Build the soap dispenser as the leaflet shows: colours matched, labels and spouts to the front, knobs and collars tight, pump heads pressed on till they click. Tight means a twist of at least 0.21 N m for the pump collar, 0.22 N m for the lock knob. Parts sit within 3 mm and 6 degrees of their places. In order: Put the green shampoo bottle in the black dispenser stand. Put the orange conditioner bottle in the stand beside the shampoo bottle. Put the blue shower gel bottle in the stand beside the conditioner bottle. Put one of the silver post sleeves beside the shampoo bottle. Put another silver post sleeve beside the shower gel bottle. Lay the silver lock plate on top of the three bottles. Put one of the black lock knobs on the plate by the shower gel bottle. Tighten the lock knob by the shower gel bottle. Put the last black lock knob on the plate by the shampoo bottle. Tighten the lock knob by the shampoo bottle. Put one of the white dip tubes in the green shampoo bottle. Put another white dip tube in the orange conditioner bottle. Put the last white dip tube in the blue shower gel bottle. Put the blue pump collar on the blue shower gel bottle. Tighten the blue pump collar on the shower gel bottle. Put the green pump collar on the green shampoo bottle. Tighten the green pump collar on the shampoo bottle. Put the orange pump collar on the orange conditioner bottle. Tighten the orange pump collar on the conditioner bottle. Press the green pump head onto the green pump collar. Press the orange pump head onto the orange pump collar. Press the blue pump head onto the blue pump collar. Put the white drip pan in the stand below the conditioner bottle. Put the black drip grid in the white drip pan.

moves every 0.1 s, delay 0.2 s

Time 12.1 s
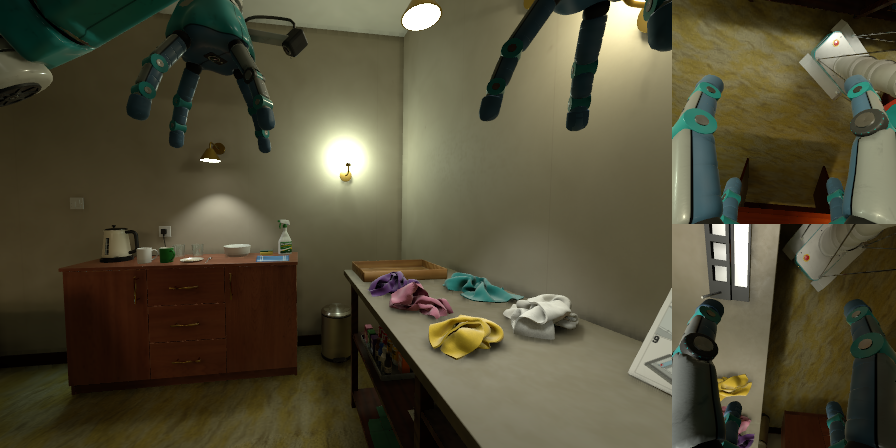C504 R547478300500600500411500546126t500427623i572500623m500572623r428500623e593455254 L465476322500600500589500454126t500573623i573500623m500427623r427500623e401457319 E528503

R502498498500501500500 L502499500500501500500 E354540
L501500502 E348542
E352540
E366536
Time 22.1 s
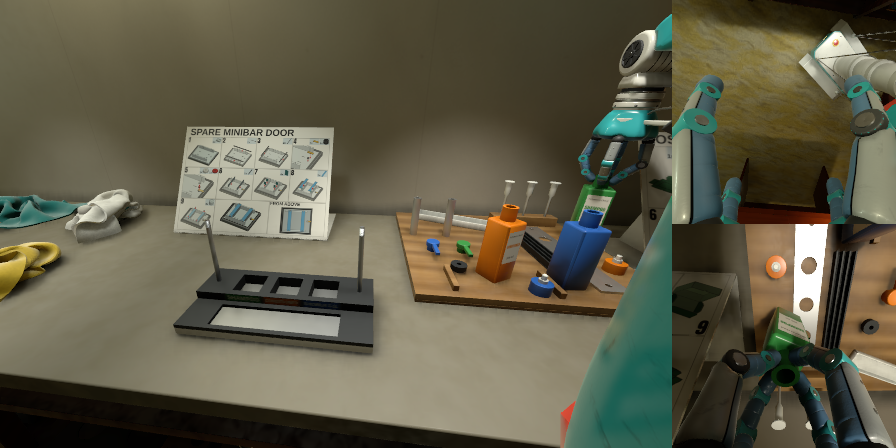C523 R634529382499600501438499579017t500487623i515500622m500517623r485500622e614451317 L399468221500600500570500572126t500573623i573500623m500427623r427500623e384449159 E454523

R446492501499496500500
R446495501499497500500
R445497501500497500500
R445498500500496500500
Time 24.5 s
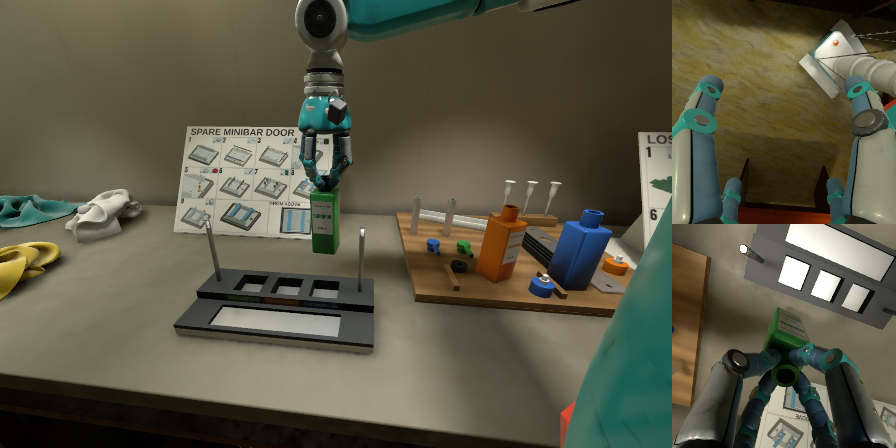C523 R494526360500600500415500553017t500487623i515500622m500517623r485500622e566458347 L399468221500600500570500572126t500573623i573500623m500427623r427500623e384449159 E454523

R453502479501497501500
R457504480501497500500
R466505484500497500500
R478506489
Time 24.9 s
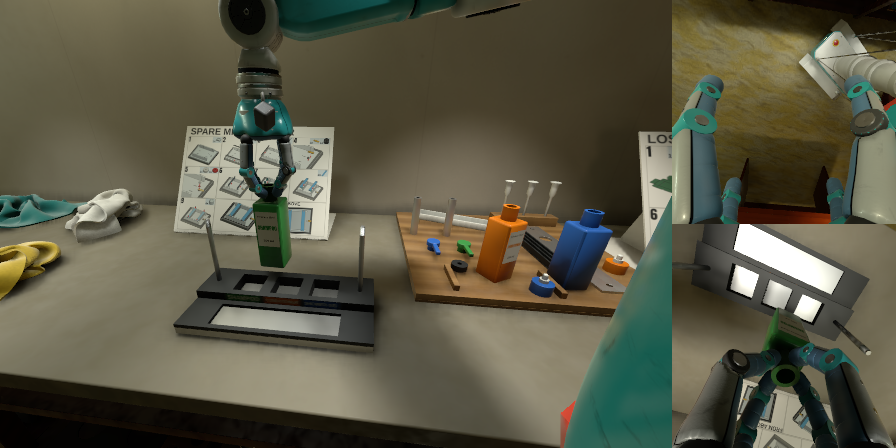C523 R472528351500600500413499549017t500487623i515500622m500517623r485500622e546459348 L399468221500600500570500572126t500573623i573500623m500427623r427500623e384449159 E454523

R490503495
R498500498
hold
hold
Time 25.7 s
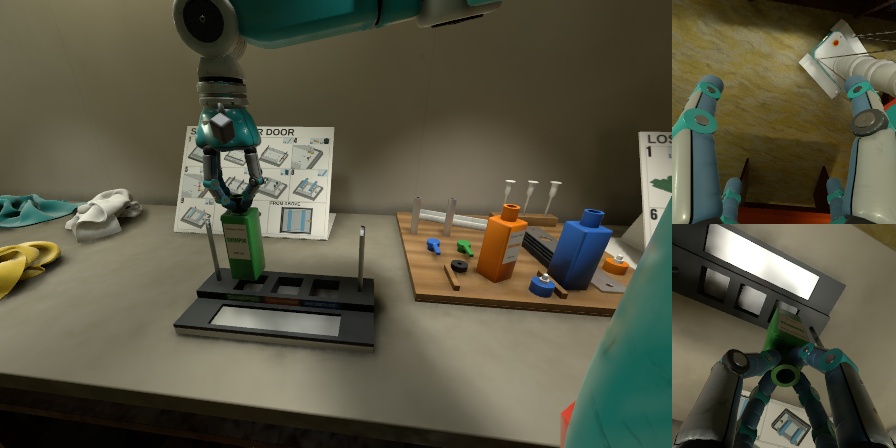C523 R464530347500600500412500547017t500487623i515500622m500517623r485500622e535462347 L399468221500600500570500572126t500573623i573500623m500427623r427500623e384449159 E454523

hold
hold
hold
R500499499
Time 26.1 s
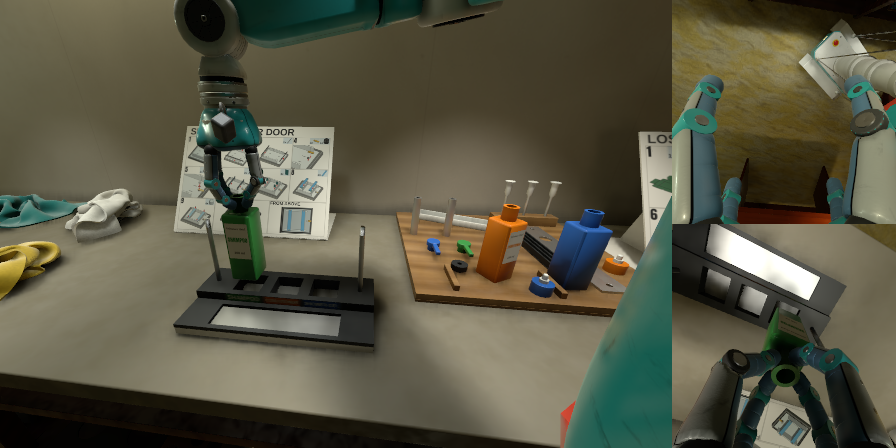C523 R464530347500600500412500547017t500487623i515500622m500517623r485500622e535462347 L399468221500600500570500572126t500573623i573500623m500427623r427500623e384449159 E454523

R501501498
R502503497
R502503496
R502502496
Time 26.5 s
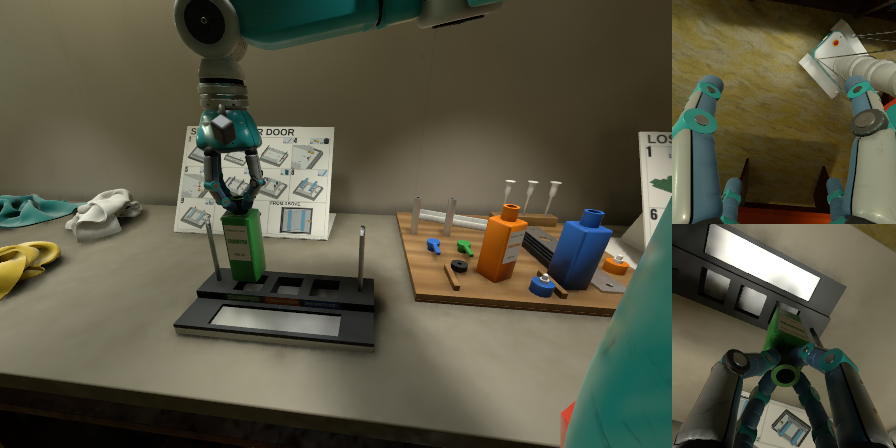C523 R464531346500600500412500547017t500487623i515500622m500517623r485500622e535463347 L399468221500600500570500572126t500573623i573500623m500427623r427500623e384449159 E454523

R501503497500499501500
R501503499
R501503500
R501504500
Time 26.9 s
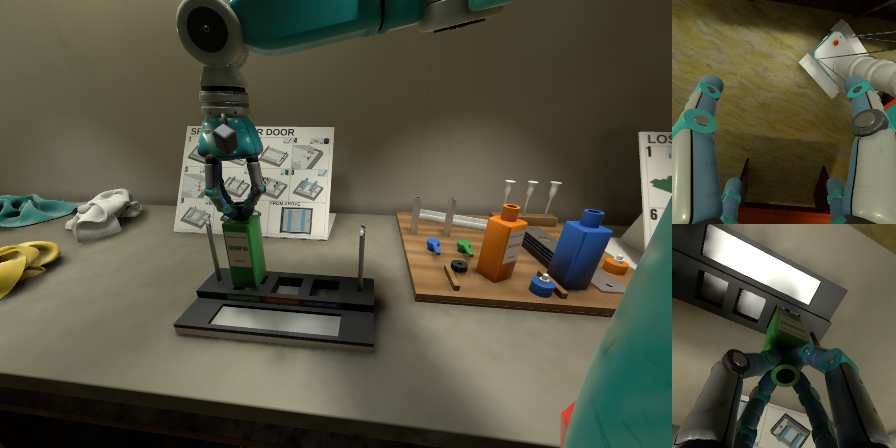C523 R465533345499600500411499546017t500487623i515500622m500517623r485500622e536464347 L399468221500600500570500572126t500573623i573500623m500427623r427500623e384449159 E454523

R500504499
R500504499t500513493i482500490
R500504499
R501504499
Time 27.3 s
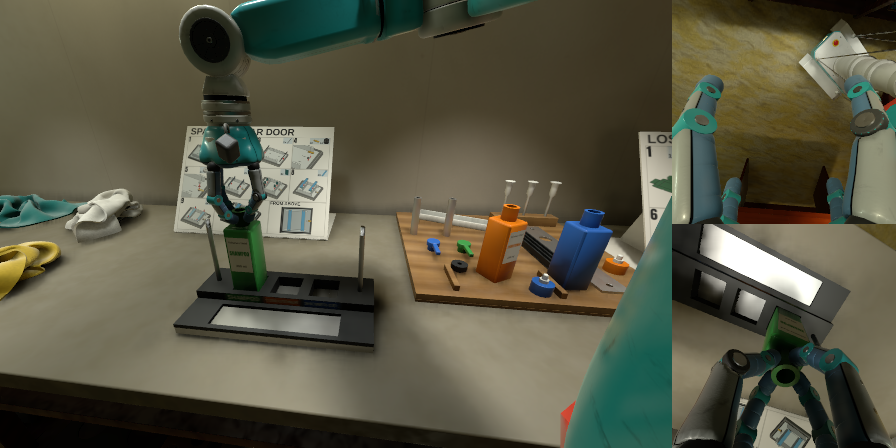C523 R465536345499600500411499546017t500487623i515500622m500517623r485500622e536465347 L399468221500600500570500572126t500573623i573500623m500427623r427500623e384449159 E454523

R501503499
R501503499
R500503500
R500502500
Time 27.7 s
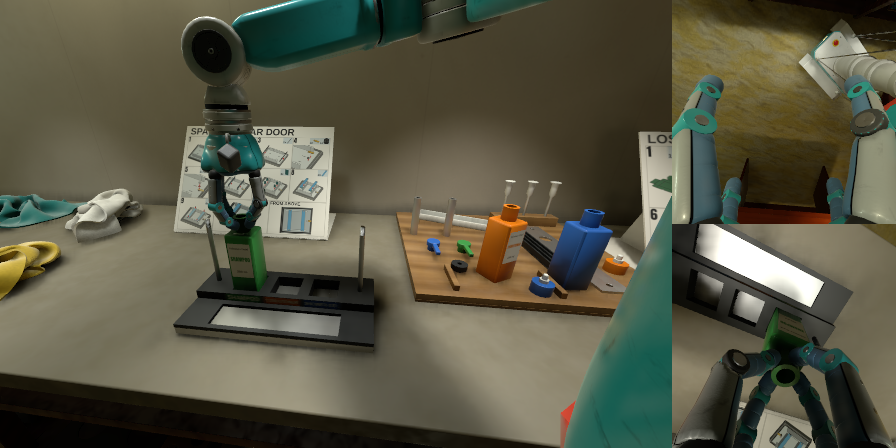C523 R465538345499600500411499546017t500487623i515500622m500517623r485500622e535466347 L399468221500600500570500572126t500573623i573500623m500427623r427500623e384449159 E454523

R501498499
hold
hold
hold
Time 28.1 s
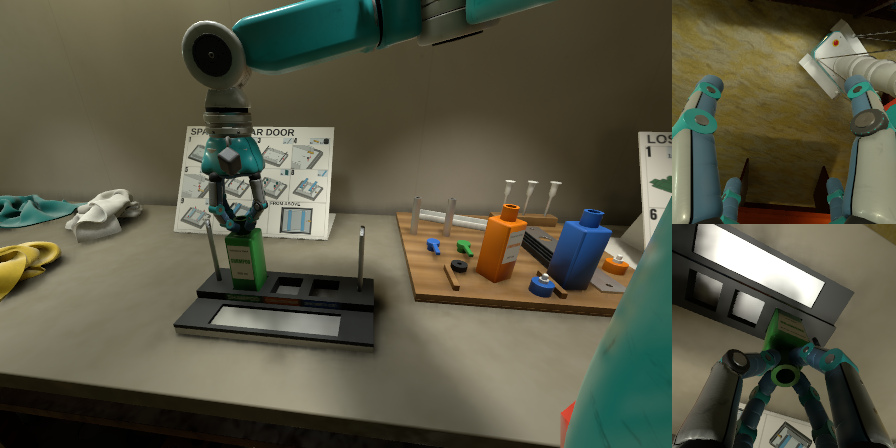C523 R465539345499600500411499546017t500487623i515500622m500517623r485500622e535467347 L399468221500600500570500572126t500573623i573500623m500427623r427500623e384449159 E454523

hold
hold
R500499500t500509495i487500493m500486493r513500493
Rt500503498i496500498m500496498r504500498
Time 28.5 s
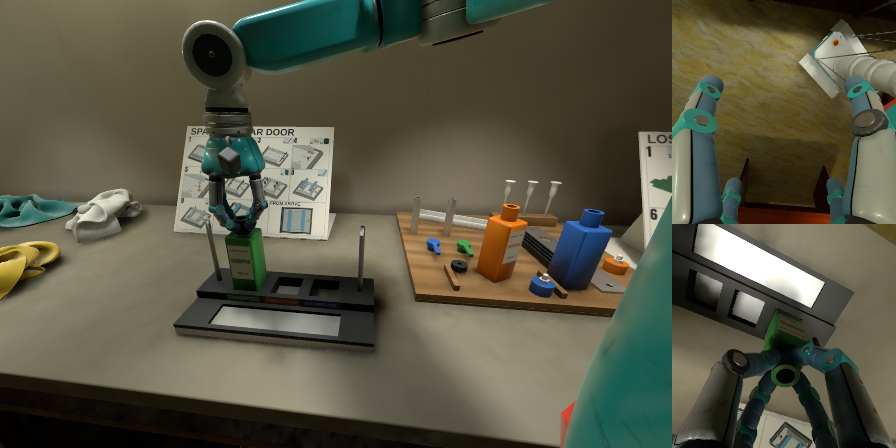C523 R465539345499600500411499546017t500487623i515500622m500517623r485500622e535467347 L399468221500600500570500572126t500573623i573500623m500427623r427500623e384449159 E454523

Rt500499500i501500500m500501500r499500500
Rt500498500i502500500m500502500r498500500
Rt500497500i503500500m500503500r497500500
Rt500495500i504500500m500504500r496500500
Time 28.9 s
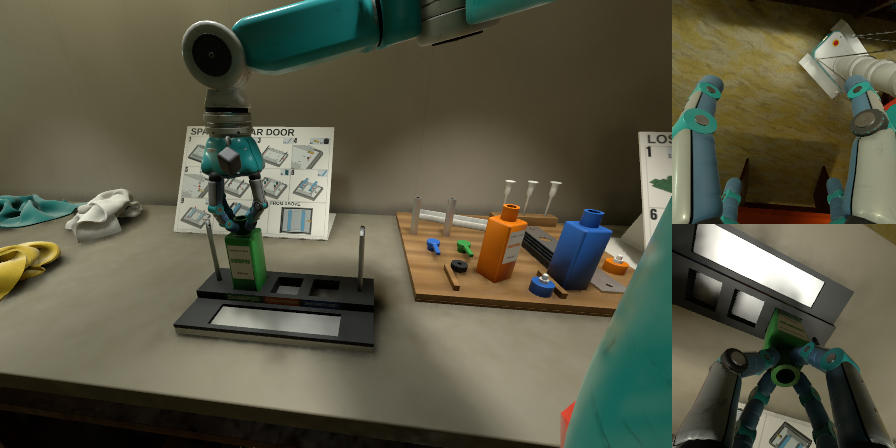C523 R464539345499600500411499546019t500486623i516500623m500518623r484500623e535467347 L399468221500600500570500572126t500573623i573500623m500427623r427500623e384449159 E454523

Rt500489500i510500500m500509500r490500500
Ri508500500m500506500r492500500
Rt500494500
hold
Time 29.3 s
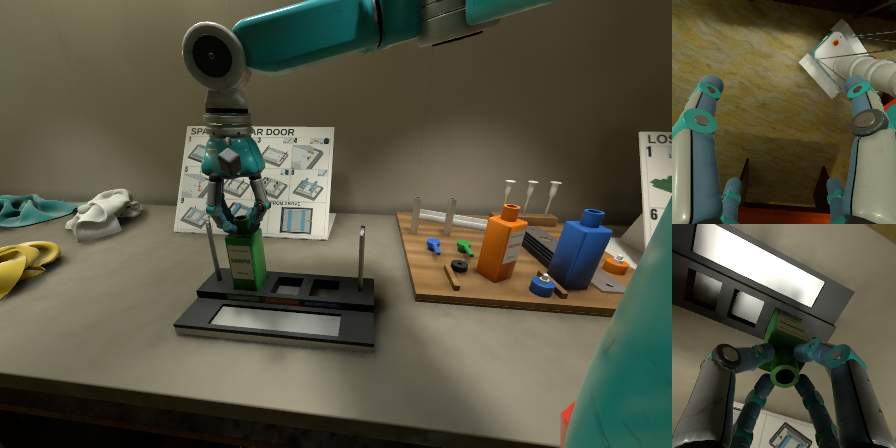C523 R465539345499600500411499546034t500477623i523500623m500524623r477500623e535467347 L399468221500600500570500572126t500573623i573500623m500427623r427500623e384449159 E454523

Rm500501500
hold
R500497499
R500494499
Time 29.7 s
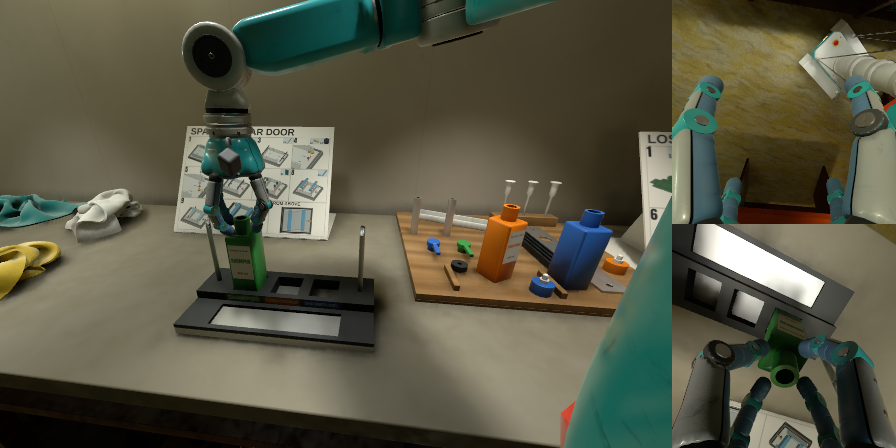C523 R464539345499600500411499546040t500473623i526500623m500526623r473500623e535467347 L399468221500600500570500572126t500573623i573500623m500427623r427500623e384449159 E454523

R501490499
R501485499
R501481499
R501481500
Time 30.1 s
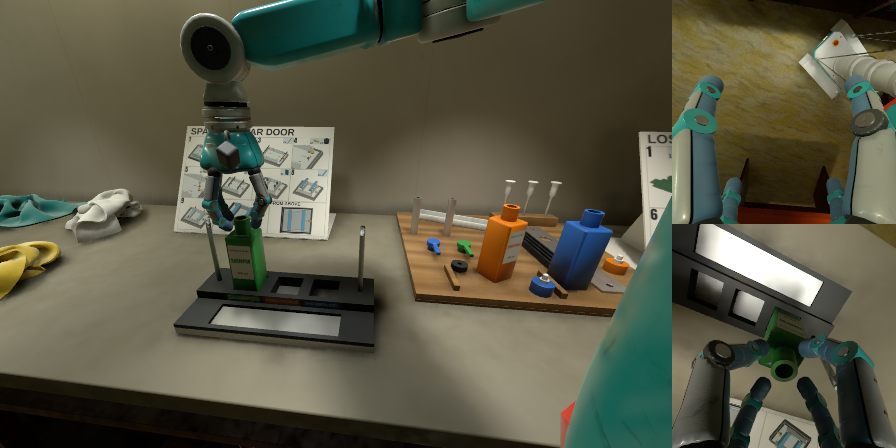C523 R465537345499600500411499546040t500473623i527500623m500527623r473500623e535466347 L399468221500600500570500572126t500573623i573500623m500427623r427500623e384449159 E454523

R501484500
R501486499
R500488499
R500492500
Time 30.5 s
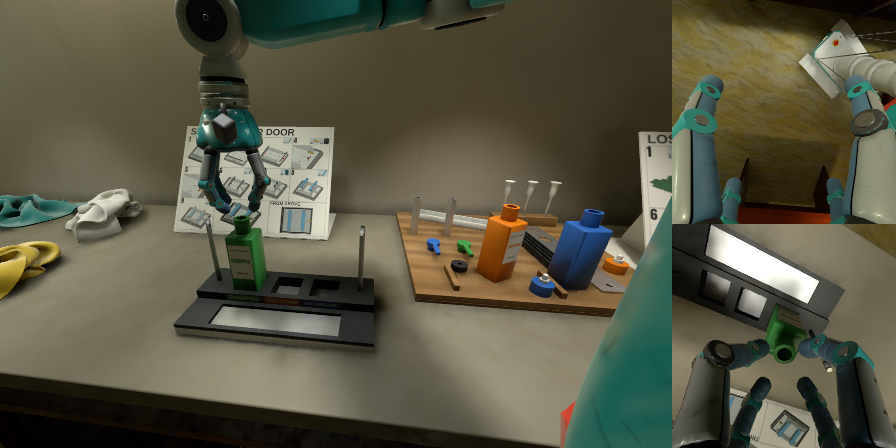C523 R465530345499600500411499546040t500473623i527500623m500527623r473500623e536463347 L399468221500600500570500572126t500573623i573500623m500427623r427500623e384449159 E454523

hold
hold
R503498499t500499500i501500500m500501500r499500500
R514498500
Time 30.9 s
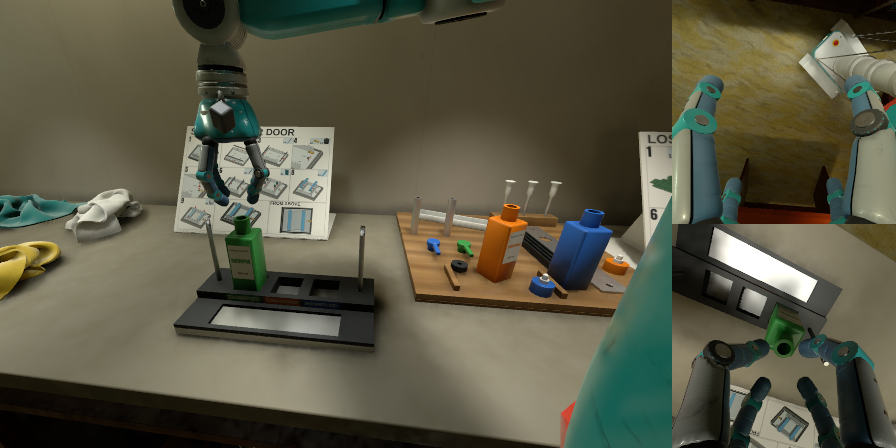C523 R464528345499600500411499546040t500473623i527500623m500527623r473500623e536462347 L399468221500600500570500572126t500573623i573500623m500427623r427500623e384449159 E454523

R527499502
R541498504
R551498505e549492503
R556498505e552490499
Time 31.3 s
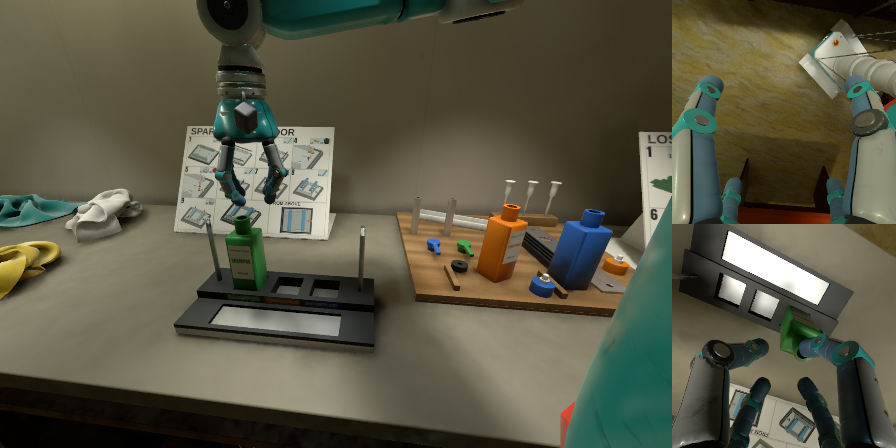C523 R472528346499600500411499546042t500473623i527500623m500528623r473500623e542461348 L399468221500600500570500572126t500573623i573500623m500427623r427500623e384449159 E454523

R557498505 L501499499
R558498505500500499500
R557498505
R557498505
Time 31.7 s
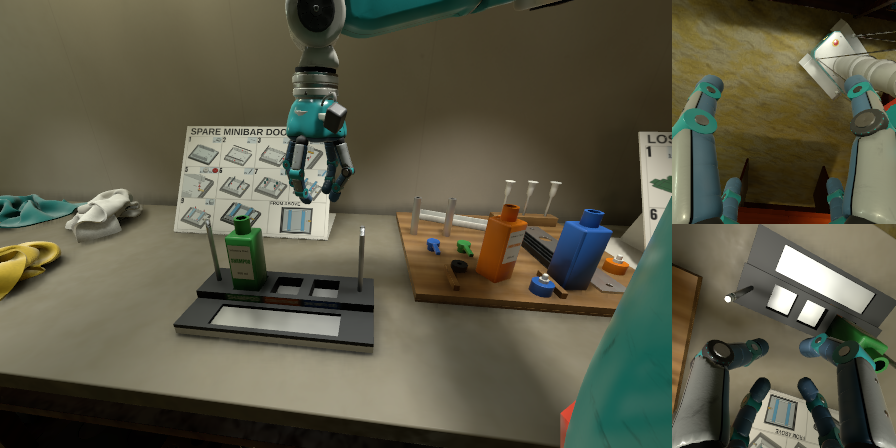C523 R497527348499600500411499546042t500473623i527500623m500528623r473500623e565458348 L399468221500600500570500572126t500573623i573500623m500427623r427500623e384449159 E454523

R557498505
R557498505
R557499505
R557499505
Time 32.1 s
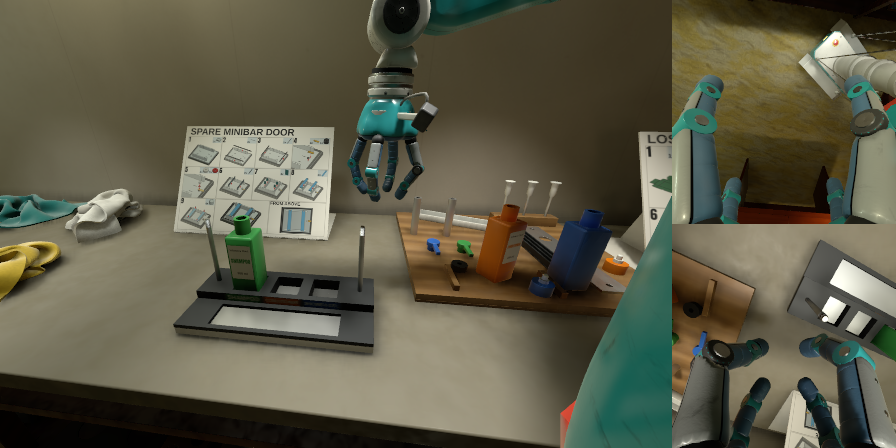C523 R522527351499600500411499546042t500473623i527500623m500528623r473500623e588454340 L399468221500600500570500572126t500573623i573500623m500427623r427500623e384449159 E454523

R557498506
R557498506500500499500
R556498505
R555498505e524493465
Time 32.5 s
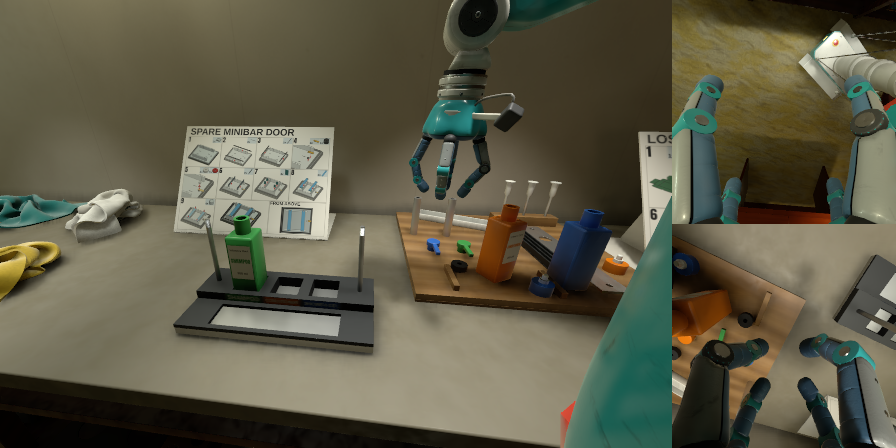C523 R547527353499600500411499546042t500473623i527500623m500528623r473500623e607450325 L399468221500600500570500572126t500573623i573500623m500427623r427500623e384449159 E454523

R552498505e521497468
R541498504e514496476
R530499503
R516499501
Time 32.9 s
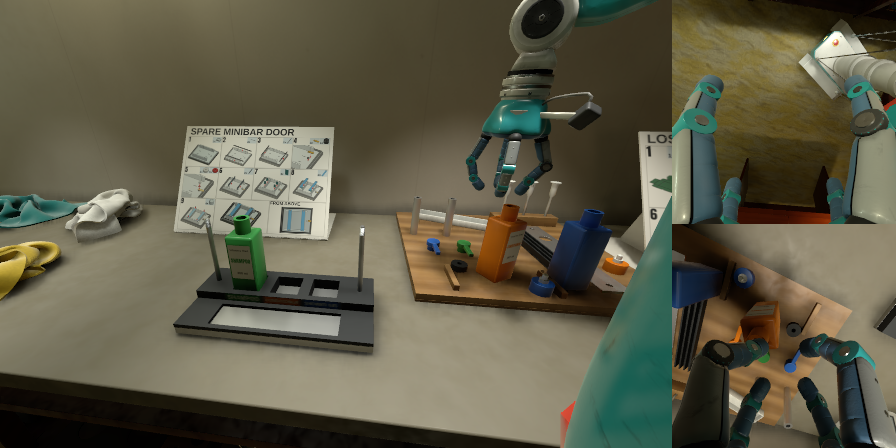C523 R569527355499600500411499546042t500472623i527500623m500528623r473500623e617446310 L399468221500600500570500572126t500573623i573500623m500427623r427500623e384449159 E454523

hold
hold
hold
hold
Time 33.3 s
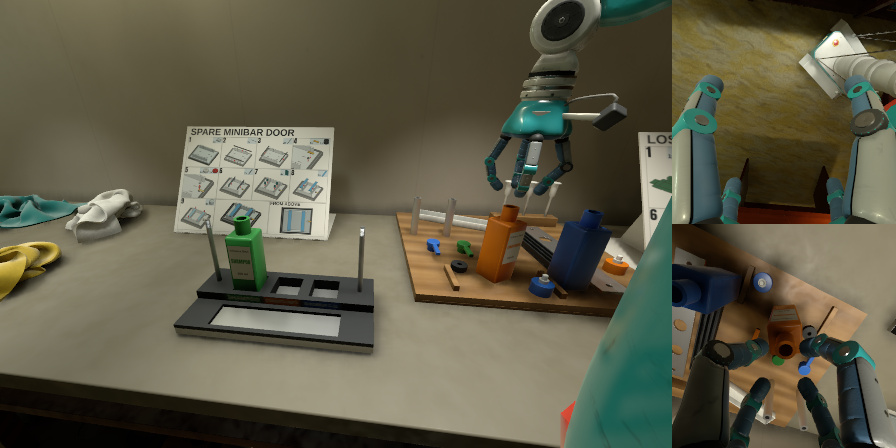C523 R575527356500600500411499546042t500472623i527500623m500528623r473500623e620445306 L399469221500600500570500572126t500573623i573500623m500427623r427500623e384449159 E454523

R499507500
R499515500
R499518500
R499517500
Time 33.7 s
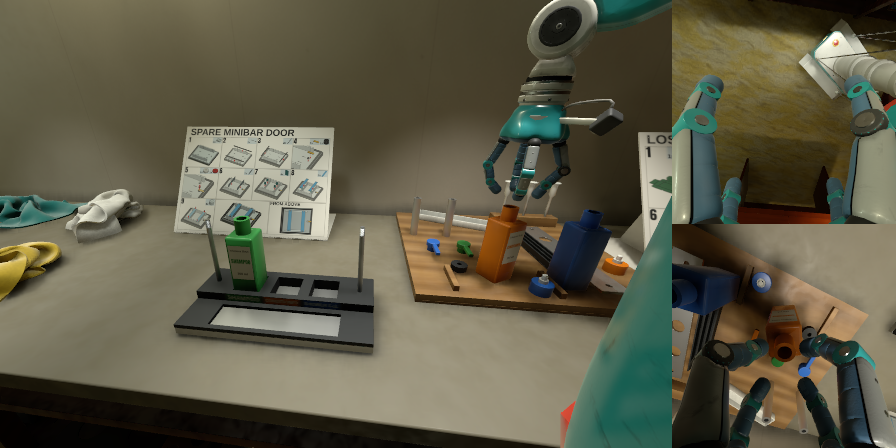C523 R575530356500600500411500546042t500472623i527500623m500528623r473500623e619445307 L399469221500600500570500572126t500573623i573500623m500427623r427500623e384449159 E454523

R500514500
R501510500
R500505500
hold
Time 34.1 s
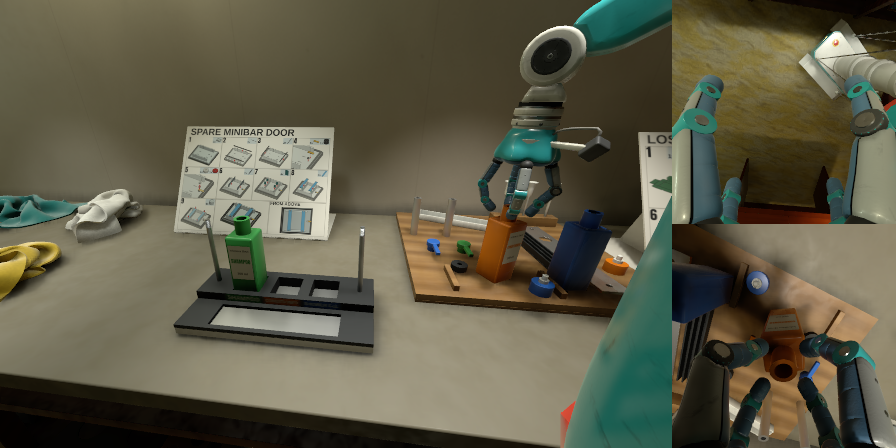C523 R575537356500600500411500546042t500472623i527500623m500528623r473500623e617446310 L399469221500600500570500572126t500573623i573500623m500427623r427500623e384449159 E454523

hold
hold
Rt500506500i496500500m500495500r504500500
hold
Rt500506500i496500500m500495500r504500500
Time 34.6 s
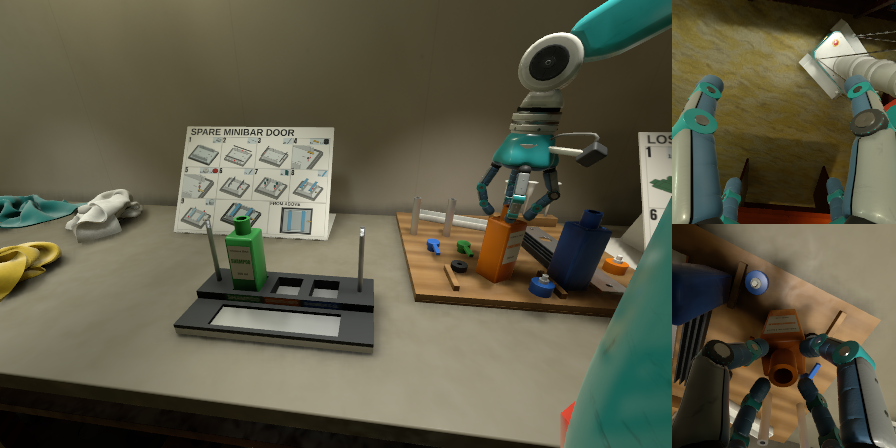C523 R575538356500600500411500546042t500473623i527500623m500528623r473500623e617446311 L399469221500600500570500572126t500573623i573500623m500427623r427500623e384449159 E454523

Rt500506500i496500500m500495500r504500500
Rt500505500i496500500m500495500r504500500
Rt500506500i496500500m500495500r504500500
Rt500506500i496500500m500495500r504500500
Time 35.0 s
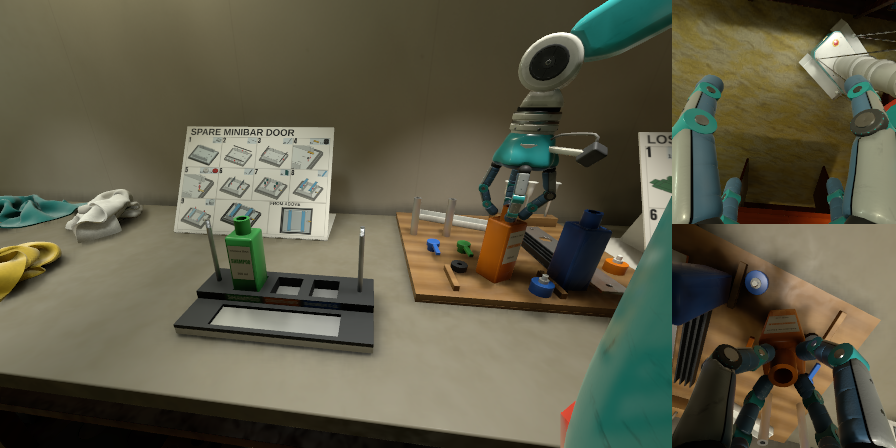C523 R575538356500600500411500546027t500481623i523500623m500522623r477500623e617446311 L399469221500600500570500572126t500573623i573500623m500427623r427500623e384449159 E454523

Rt500506500i496500500m500495500r504500500
Rt500500499i496500500m500500499r504500500
Ri496500500r504500500
Ri500500501r505500500
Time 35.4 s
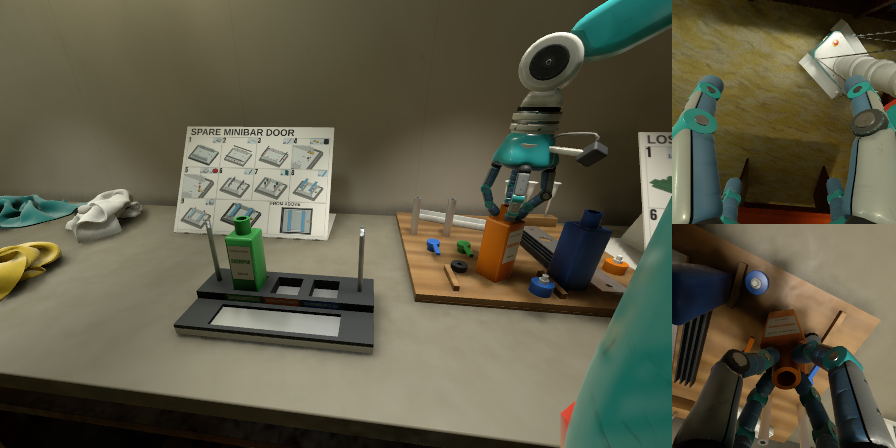C523 R575538356500600500411500546020t500485624i518500623m500519624r482500623e617446311 L399469221500600500570500572126t500573623i573500623m500427623r427500623e384449159 E454523

Rt500504499i497500499m500496499r503500499
Rt500509497i489500495m500488496r510500495
Rt500513494i482500491m500482492r516500491
Ri483500491m500482491r516500491
